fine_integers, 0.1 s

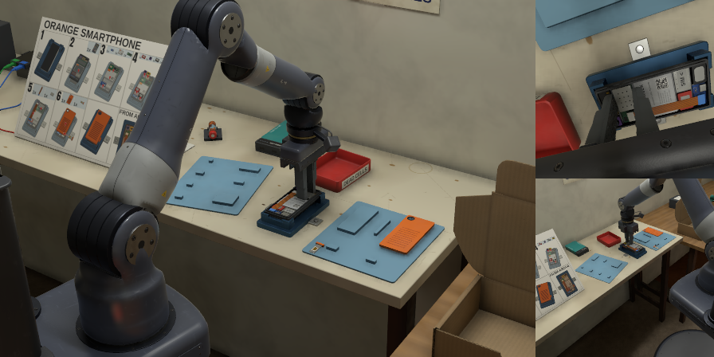R 574 82 48, 0 -2 -100, -98 -19 0, 21. Camera -561 -1029 963, 59 64 -49, 72 -69 -4
57443,8240,4765,24165,-19913,209,2082

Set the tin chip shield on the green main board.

57450,8238,4770,24167,-19914,213,3582
